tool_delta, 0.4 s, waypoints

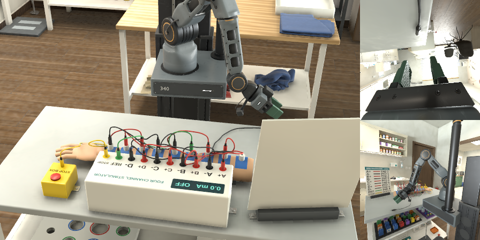R 356 942 1515, 81 58 -12, 12 5 99, 44. Base. Camera 1035, 0 54 84, 100 0 0

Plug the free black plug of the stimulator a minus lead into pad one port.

R516501526502494508500 B500500500
